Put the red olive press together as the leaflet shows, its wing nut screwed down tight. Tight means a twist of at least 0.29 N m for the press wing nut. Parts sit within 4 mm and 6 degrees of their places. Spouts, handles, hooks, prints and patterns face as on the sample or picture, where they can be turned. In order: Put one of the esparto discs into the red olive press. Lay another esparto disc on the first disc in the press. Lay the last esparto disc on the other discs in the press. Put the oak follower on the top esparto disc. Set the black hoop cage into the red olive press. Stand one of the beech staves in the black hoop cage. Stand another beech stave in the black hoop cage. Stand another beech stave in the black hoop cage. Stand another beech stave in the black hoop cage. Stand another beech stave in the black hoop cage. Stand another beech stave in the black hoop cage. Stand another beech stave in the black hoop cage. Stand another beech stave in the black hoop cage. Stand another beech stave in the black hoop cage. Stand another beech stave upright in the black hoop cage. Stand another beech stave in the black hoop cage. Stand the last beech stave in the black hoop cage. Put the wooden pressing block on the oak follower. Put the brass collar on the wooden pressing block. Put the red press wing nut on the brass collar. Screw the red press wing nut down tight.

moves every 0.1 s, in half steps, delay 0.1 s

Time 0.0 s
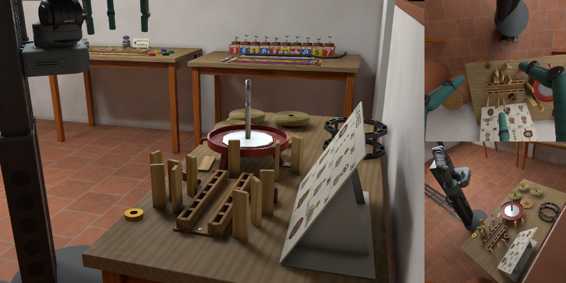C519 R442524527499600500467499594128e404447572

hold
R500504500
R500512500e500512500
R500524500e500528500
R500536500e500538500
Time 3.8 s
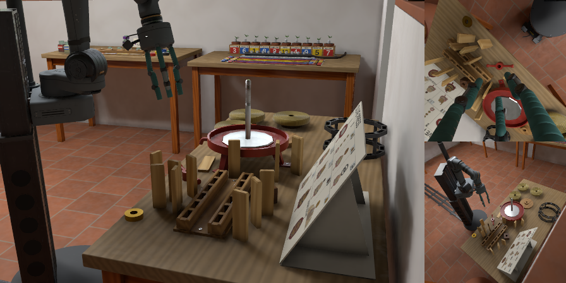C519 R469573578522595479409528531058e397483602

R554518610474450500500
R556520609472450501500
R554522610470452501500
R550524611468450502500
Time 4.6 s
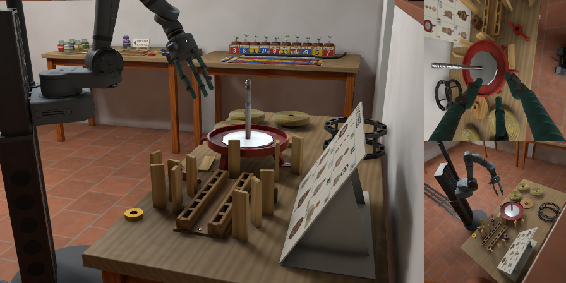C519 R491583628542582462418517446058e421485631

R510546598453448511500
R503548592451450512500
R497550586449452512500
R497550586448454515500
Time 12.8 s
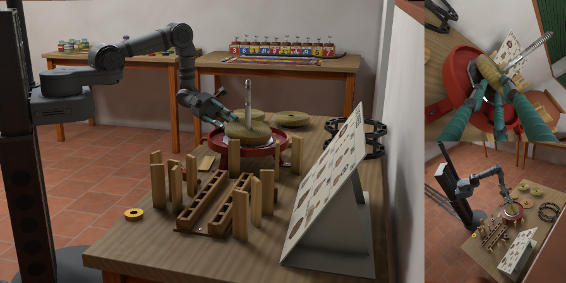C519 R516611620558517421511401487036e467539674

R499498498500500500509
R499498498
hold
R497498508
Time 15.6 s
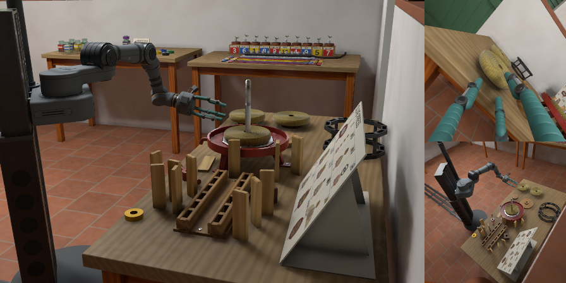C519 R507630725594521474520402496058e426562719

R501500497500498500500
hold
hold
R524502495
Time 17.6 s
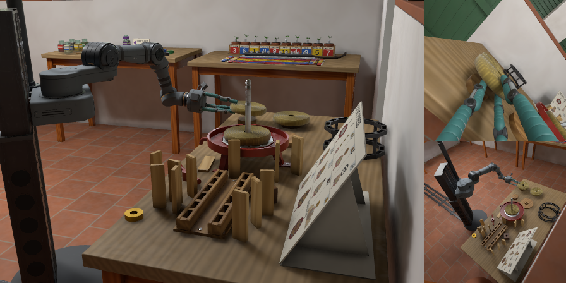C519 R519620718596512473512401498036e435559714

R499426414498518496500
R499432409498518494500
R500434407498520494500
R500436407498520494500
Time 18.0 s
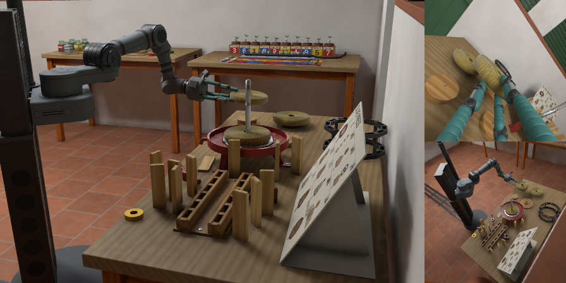C519 R519603700592510462510401498036e439541708

R499436408496520495500
R498436406496520495500
R500436407498520494500
R500438407498518494500
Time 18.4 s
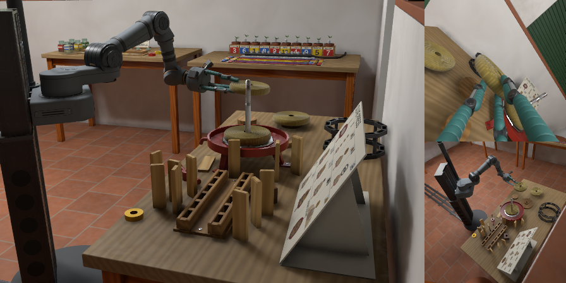C519 R519589680586508449508400498036e443528700

R500438405498518494500
R498440406497518497500
R498442406497520497500
R497444404496520495500
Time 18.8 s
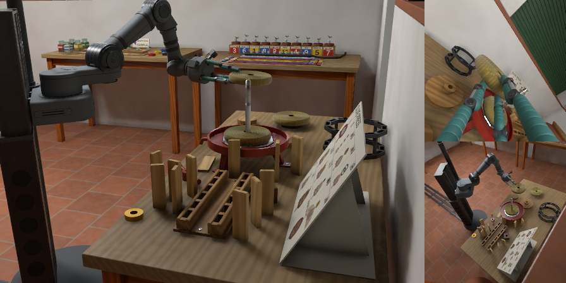C519 R520576659579506439506400498036e446517688

R498448401496520495500
R498458397498520494500
R497470398498518494500
R497486404496516495500
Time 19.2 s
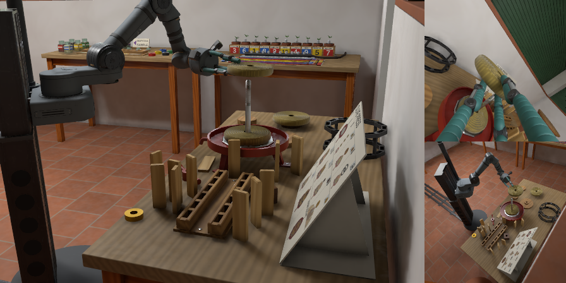C519 R519565637569504427504400498036e449509675

R497498415497516497500
R496504439497512497500
R497506462497506499500
R498504484
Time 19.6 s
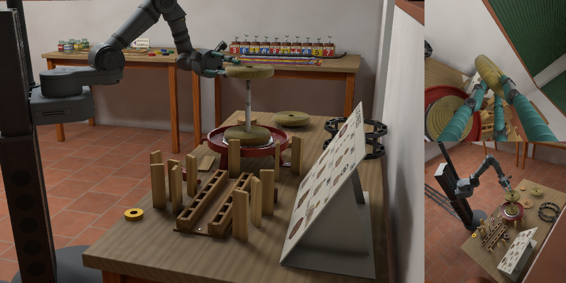C519 R519564618560501420502400500036e454508665

R498500496499502498500
hold
hold
R499510503
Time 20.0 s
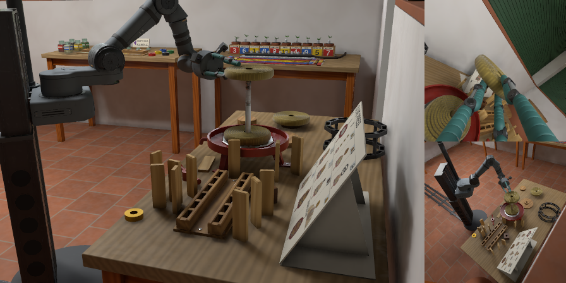C519 R519565616559501419501400500036e455509664

R498524505
R499530507
R499534503
R497548499501500502500
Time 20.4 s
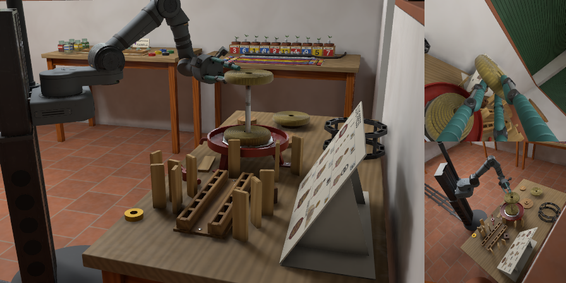C519 R519569617559501419501400500036e458513666

R499564498503498501500
R500578500503498501500
R501584502503500503500
R498584501503500503500
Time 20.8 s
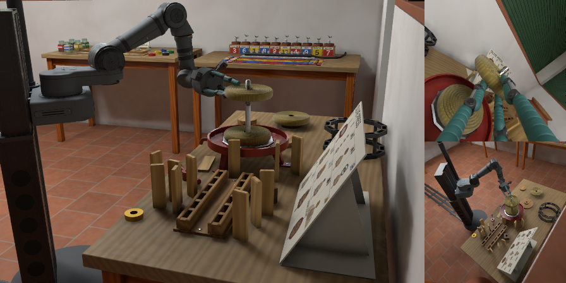C519 R518583617559503420502400498036e463523669

R498576501503500503500
R500560500507500506500
R502542499509500507500
R499530498509500507500
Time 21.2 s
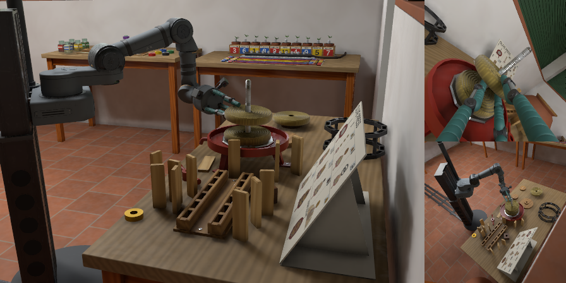C519 R518600617559508419506400494036e467535672

R499522498509498505500
R499512498505500502500
hold
hold
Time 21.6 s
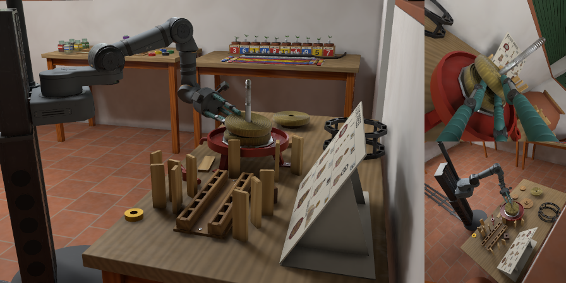C519 R518606617558516420510401487036e467535671

R502498499500500500510
R502498499500500500509
hold
hold
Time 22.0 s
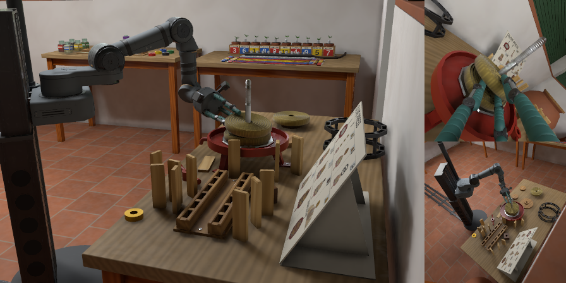C519 R518605617558517420510401487043e467534671

R498500501
R490500513
R480498525
R476498536
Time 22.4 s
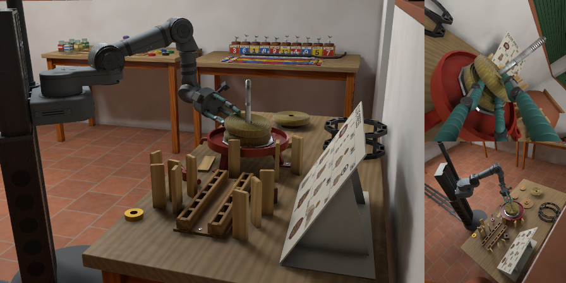C519 R517606617558517420510401487045e467535672

R474498541500500500512
R472500557500498500500
R472504572501494502500
R486510592502488504500
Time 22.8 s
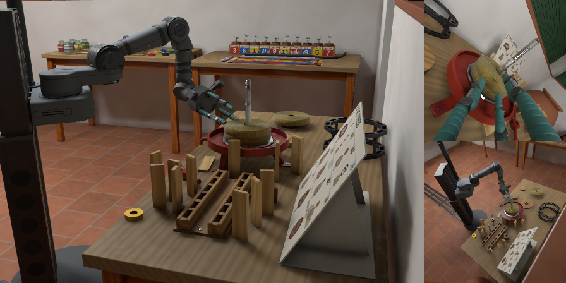C519 R512605627559516421510401487049e462534681

R503512607502482506500
R517516614505478507500
R526518615506476508500
R531518613506476508500
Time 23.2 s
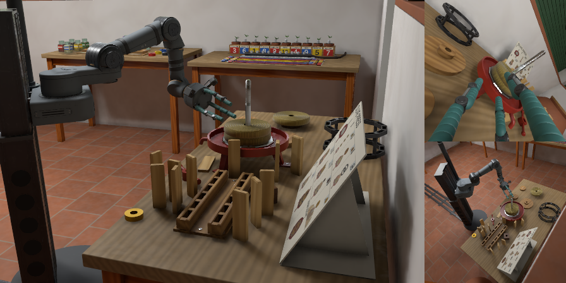C519 R511608649568520429515402487057e453535693

R534518614505474507500
R534518614504472505500
R536518613505472507500
R537518610505472507500
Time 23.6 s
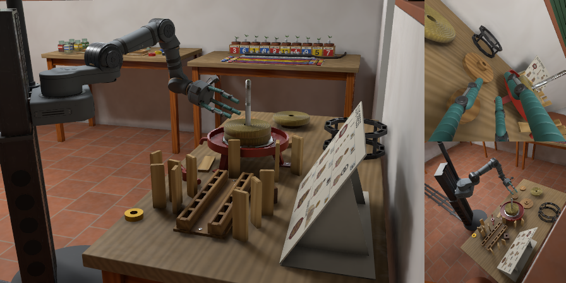C519 R519612675578526444523404487057e447537700

R537518610504472505500
R538520612504472505500
R538522608504472505500
R537522595506474504500
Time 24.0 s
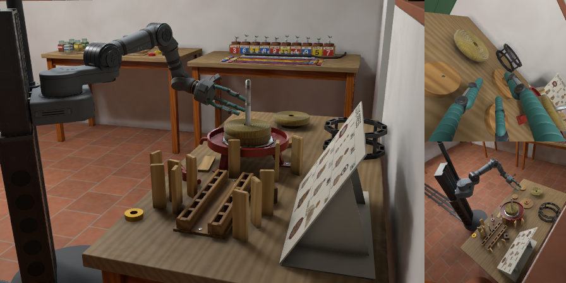C519 R526617700587531461530405490057e445542705

R534522577506478504500
R528518551503484503500
R519512531501490502500
R510506513
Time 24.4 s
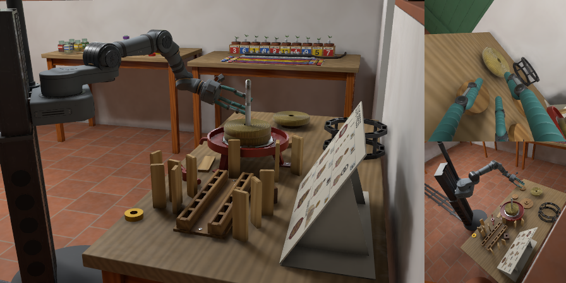C519 R533621717591535475534406492057e445549706

R503504503
hold
hold
hold
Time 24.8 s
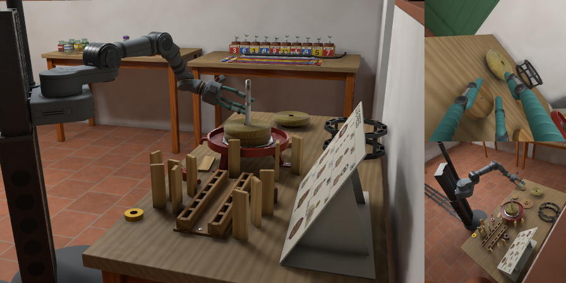C519 R535622719591535477534406493057e445550706

hold
B503497500
B513490500
B525482500
